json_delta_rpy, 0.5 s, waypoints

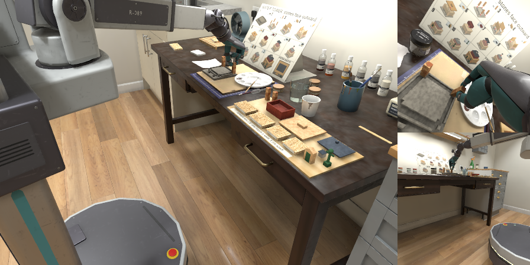R 767 91 833, 0 -1 -100, 96 -27 0, 0, tips 15 35 122, 16 63 122, 7 34 79, -8 30 71, -18 30 63. Base. Camera -150 -777 1267, 53 65 -54, 77 -64 -2

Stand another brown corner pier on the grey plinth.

{"arm": {"position": {"x": -3.4, "y": -13.1, "z": 15.5}, "grip": 0.10, "thumb": {"thumb_x": 0.1, "thumb_y": -8.1, "thumb_z": 0.0}, "index": {"index_x": -0.5, "index_y": 4.8, "index_z": 0.3}, "middle": {"middle_x": 0.0, "middle_y": 1.5, "middle_z": 4.2}, "ring": {"ring_x": -0.5, "ring_y": 1.1, "ring_z": 5.0}, "little": {"little_x": -0.2, "little_y": 1.4, "little_z": 4.7}}, "base": {"forward": 0.1, "left": 0.2, "turn_left": 0.0}}
